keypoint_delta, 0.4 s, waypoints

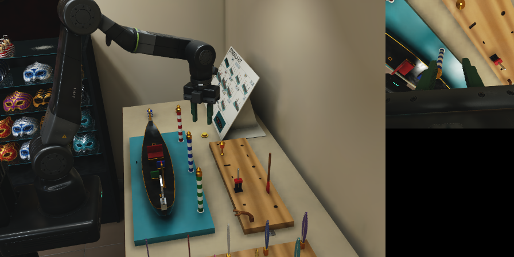R 3 590 1095, -1 100 -2, 91 0 -42, 43. Base. Camera 805, -2 50 87, 100 5 0

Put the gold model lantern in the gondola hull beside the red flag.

R559545558512500519493499490
